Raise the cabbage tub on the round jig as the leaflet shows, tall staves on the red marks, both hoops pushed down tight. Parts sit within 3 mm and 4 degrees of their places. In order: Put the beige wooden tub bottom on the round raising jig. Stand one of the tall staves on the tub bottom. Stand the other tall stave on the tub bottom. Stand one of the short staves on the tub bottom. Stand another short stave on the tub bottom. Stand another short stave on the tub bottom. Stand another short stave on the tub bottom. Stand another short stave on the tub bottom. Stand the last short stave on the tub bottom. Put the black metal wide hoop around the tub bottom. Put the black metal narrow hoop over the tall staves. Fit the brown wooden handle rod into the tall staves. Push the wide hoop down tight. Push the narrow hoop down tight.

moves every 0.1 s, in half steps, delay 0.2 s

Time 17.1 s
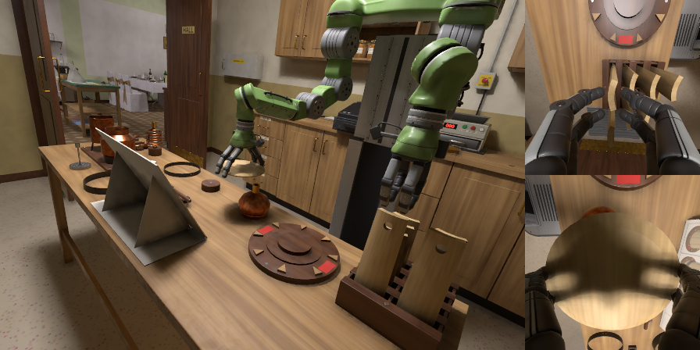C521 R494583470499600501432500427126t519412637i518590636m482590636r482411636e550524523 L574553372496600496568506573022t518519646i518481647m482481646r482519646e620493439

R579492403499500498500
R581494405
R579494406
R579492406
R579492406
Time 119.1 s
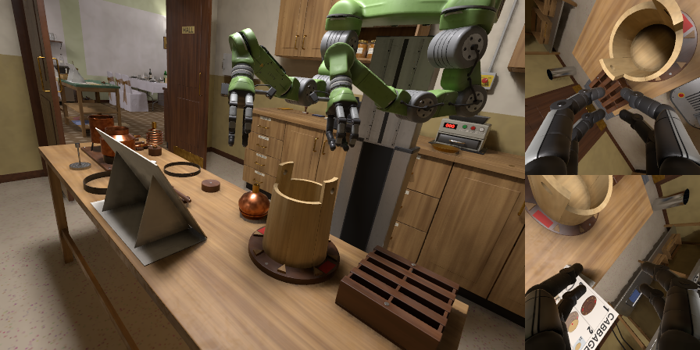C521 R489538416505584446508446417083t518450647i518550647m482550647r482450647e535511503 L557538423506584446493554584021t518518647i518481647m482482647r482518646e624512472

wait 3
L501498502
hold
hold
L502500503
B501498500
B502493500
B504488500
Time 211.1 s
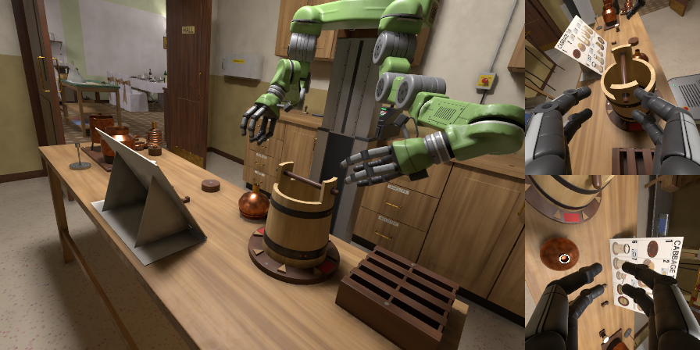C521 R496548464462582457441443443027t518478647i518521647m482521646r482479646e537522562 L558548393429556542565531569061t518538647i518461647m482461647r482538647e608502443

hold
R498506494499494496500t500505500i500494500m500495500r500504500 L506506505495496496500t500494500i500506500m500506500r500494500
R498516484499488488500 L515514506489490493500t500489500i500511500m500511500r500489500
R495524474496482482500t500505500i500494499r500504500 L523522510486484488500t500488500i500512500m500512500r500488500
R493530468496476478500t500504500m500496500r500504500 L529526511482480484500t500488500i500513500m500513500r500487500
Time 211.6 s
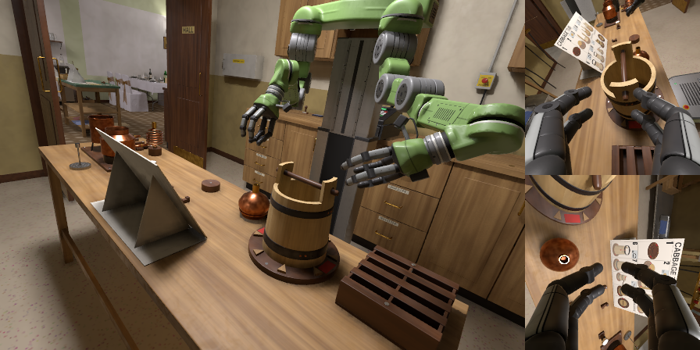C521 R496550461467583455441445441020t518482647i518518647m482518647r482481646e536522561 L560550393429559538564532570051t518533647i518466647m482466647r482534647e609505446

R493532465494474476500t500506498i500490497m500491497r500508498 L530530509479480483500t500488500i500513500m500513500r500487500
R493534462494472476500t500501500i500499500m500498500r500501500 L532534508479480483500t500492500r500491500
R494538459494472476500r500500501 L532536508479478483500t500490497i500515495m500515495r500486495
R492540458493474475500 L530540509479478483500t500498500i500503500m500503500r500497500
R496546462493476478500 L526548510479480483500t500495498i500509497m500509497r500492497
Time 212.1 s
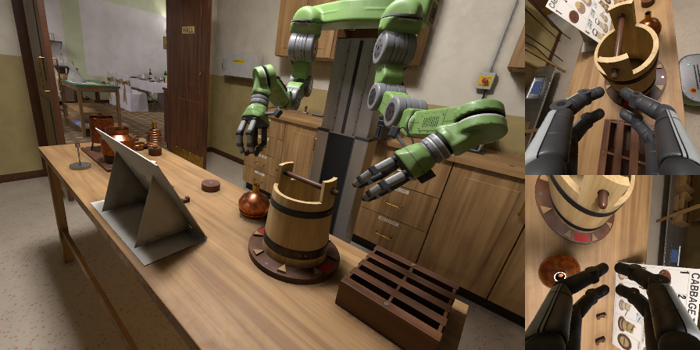C521 R495560450497585448446455429010t518486646i518512646m482513646r482486646e529522552 L568559394435575511554536576017t518516646i518484646m482483646r482516646e612520464

R503552468494480482500 L519554511483482485500t500486494i500521491m500521491r500479491
R509558475496486488500 L507560512488488491500t500499500i500503500m500503500r500498500
R514560482498492494500 L499562511494494495500t500493498i500511496m500511496r500489496
R517560486498496497500 L491562512t500506503i500490504m500492503r500508503
R518560491 L489560511m500492503r500507503
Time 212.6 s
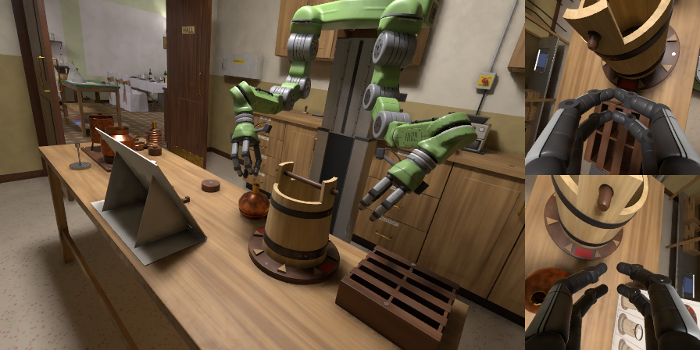C521 R497575441518583447452460422013t518485647i518514646m482514646r482485647e522523543 L572575395443582492548540578000t518509644i518495643m482493644r482507644e612531477

R519558492 L487558510r500508503
R518558494 L486554511
R515552493 L487548513
R516548495 L487546513
R516544495 L487542513
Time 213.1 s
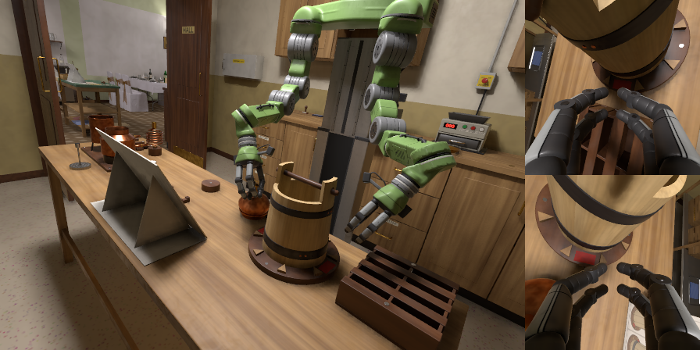C521 R502591438519582446452460422013t518485647i518514646m482514646r482485647e523527541 L569591398444582492548540578012t518514646i518486646m482486647r482514646e611536480

R515542496 L489540511
R512538496 L487538510
R512538496 L489536509
R510530497 L491528507
R509526498 L493522508
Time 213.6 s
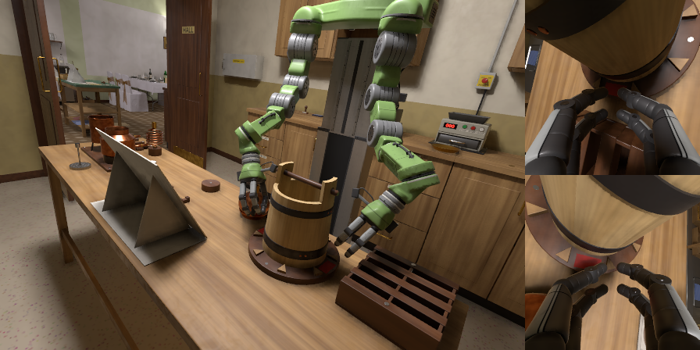C521 R506603436519582446452460422013t518485647i518514646m482514646r482485647e523529538 L565603400444582492548540578012t518514646i518486646m482486647r482514647e610538481

R507520499 L493520508
R504514499 L495516506
R504508502 L498506504
L500500503
L500498503
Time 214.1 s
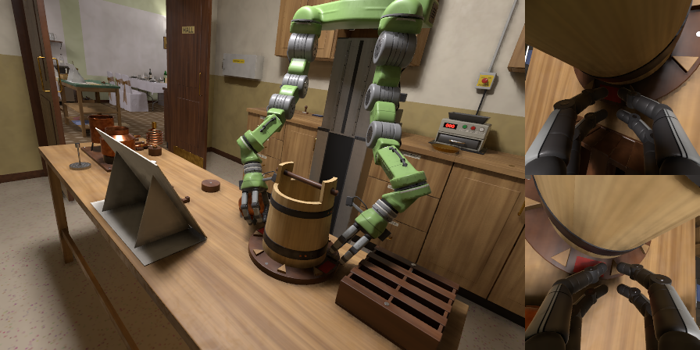C521 R507608435519582446452460422013t518485647i518514646m482514646r482485647e523530536 L564608401444582492548540578012t518514646i518486646m482486647r482514647e609539481

R500498503
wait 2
R506498498 L495498504
R511498494 L491498507
R509496495 L491498507
R508496497 L491498507
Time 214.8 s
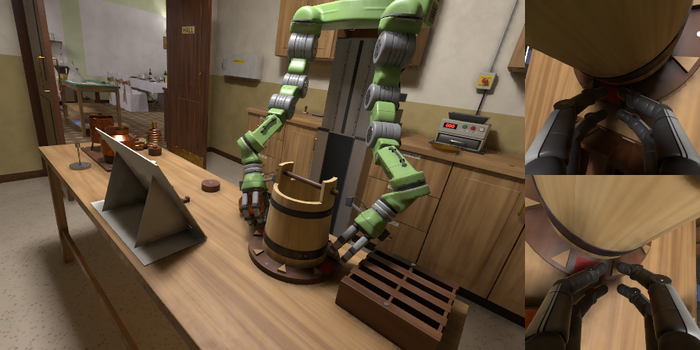C521 R508609434519582446452459422013t518485647i518514646m482514646r482485647e524530536 L563608401444582492548540578012t518514646i518486646m482486647r482514647e609540481

R509498498 L492498509
R507500499 L493498508
R507498499 L493498508
R508498497 L491498507t501501501
hold
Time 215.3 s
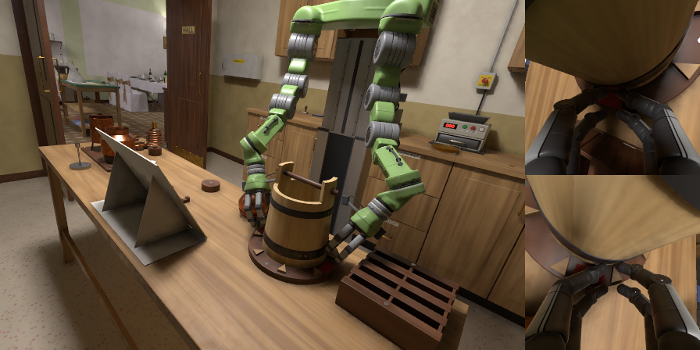C521 R510608433519582446453460422012t518486646i518514646m482514646r482485647e524529535 L561608402444582492548540578012t518514646i518486646m482486647r482514647e608540482

R508498497 L491498507498500501500
Rt502499501i500501501 L491498507t502501501
R508496497 L491496507i500499501
R508494497499500498500 L491492507500500500500
R508492497498500497500 L492490509
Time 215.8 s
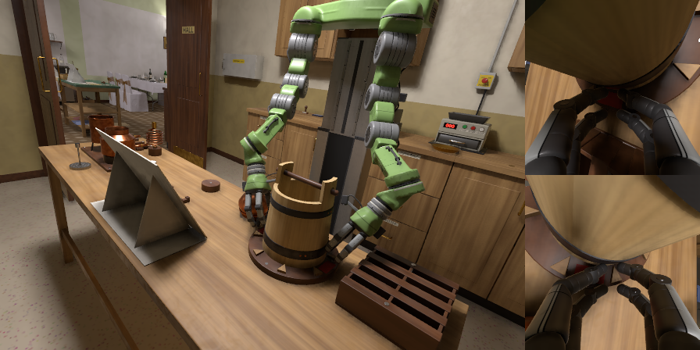C521 R510608433518582446453460422012t518486646i518514646m482514646r482485647e524529535 L561608402444582491548541578012t517514647i518486646m482486647r482514647e608540483

R508490497 L492488509500500500500t503500500
R509490498496500498500t503499501 L492486509500500500500i500498500
R509492498496500495500i500502501 L492490509500500500500t503499499
L491494507500500500500
Rt503497500 L491496507
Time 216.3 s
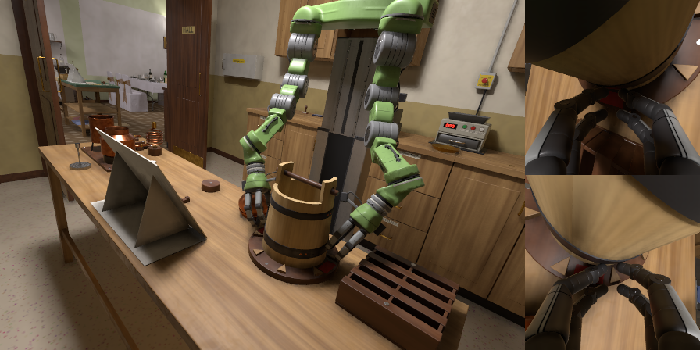C521 R510607434520582446452460422012t518487647i518514647m482514646r482485647e524529535 L561605402446583490549541577013t517515647i518486647m482486647r482514647e608540484

Ri500501500 Lt504500500
Li500499501
Rt503498501
Li500501500
hold
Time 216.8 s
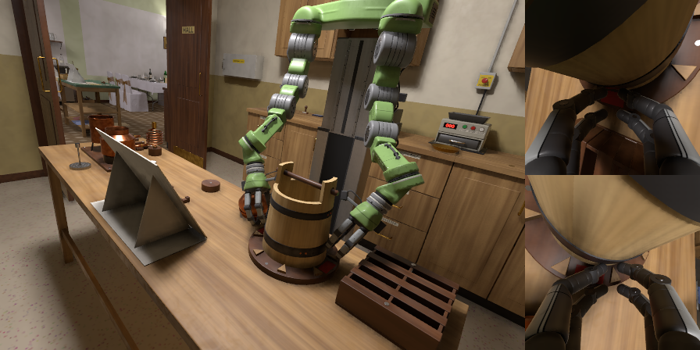C521 R510607433520581446452460422013t518486646i518515647m482514646r482485647e524529535 L561605402446584490549541577014t518514646i518485647m482486647r482514647e608540484

hold
R509498495 L491504507
R509502495497502500500 L491508507500498503500
R509506495t504497501 L491510507t504500501
R509508495497500500500 L491510507
hold
Rt503496502 L488506507t504503502
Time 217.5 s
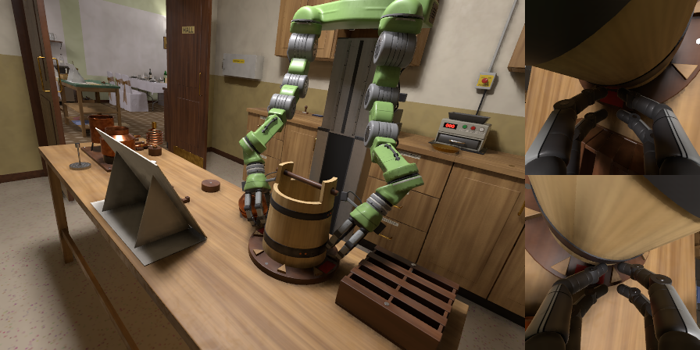C521 R510608434520581445452459422013t518487646i518515647m482514646r482485647e524530535 L562606402446584489549541577012t519513646i518485647m482486647r482514647e608540484

Rt503495503i500499500
hold
Lt503504502
Rt503494503
Lt503505502
Rt502494503
Rt502494503
R511504494 L488508507t503505502
Rt502494503 L489510509
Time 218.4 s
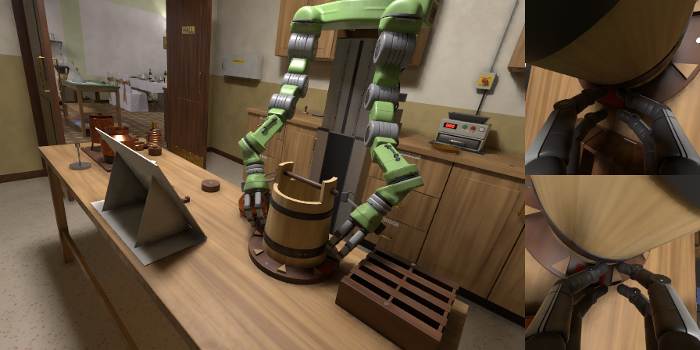C521 R510608434520581445453459422012t519486647i518514647m482514646r482485647e523530535 L562606402446583489549541577012t519513646i518485647m482486647r482514647e608540484

L489510509501500504500
Rt503493502 Lt503505502
L489508509501498502500
L489506509
hold
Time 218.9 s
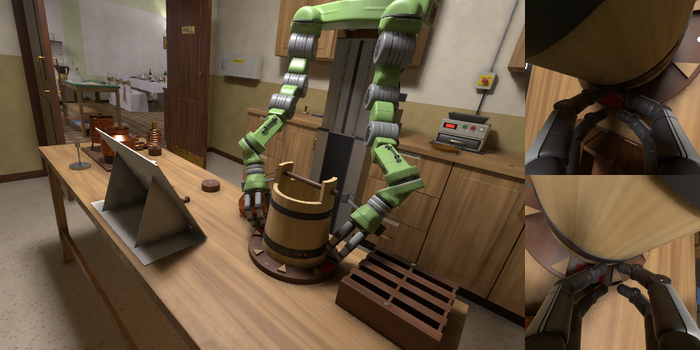C521 R510608433520581445453459422013t518486647i518514647m482514646r482485647e523530535 L562607402445583489549542577013t519514647i518485647m482486647r482514647e608540483

hold
R508502497 L493502508
R504502499499502498500 L495498506500498500500t503505501
R503502500 L498498504t503505501
R501502504 L501498504
R499500506 L504500502t502503501
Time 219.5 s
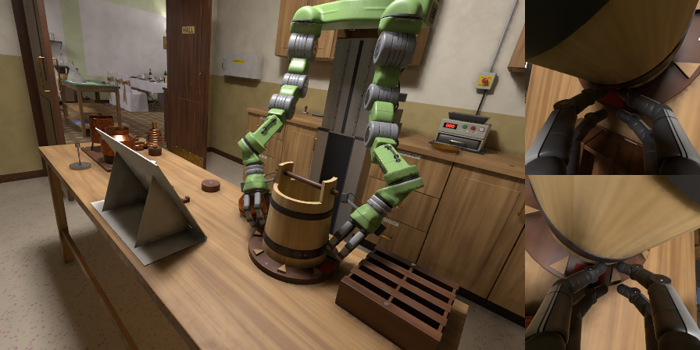C521 R509608433521581445452459422014t520484647i518514647m482514646r482485647e523530535 L562606402446583489548542577015t519516647i518485647m482486647r482514647e608540484

R495500506 L507500499500500500500t501502501
R491500507t498503499 L509498498t499500500
R490500510t497505498 L510496497t498497499
R492498509t498505498 L508498497t498496499
R493498508t499503499 L506498498
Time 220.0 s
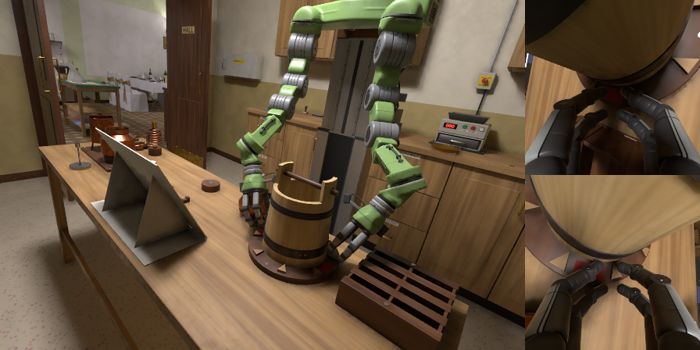C521 R508609435520581444452459423016t519482648i518514647m482514646r482485647e523530536 L564607401446583489548542577017t520518648i518485647m482486647r482514647e609540483

hold
Lt499499500
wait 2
R493480508 L506480498
R489458511500502500500 L511462494502502499500
R491446517504506499500e505500519 L509450488506506498500
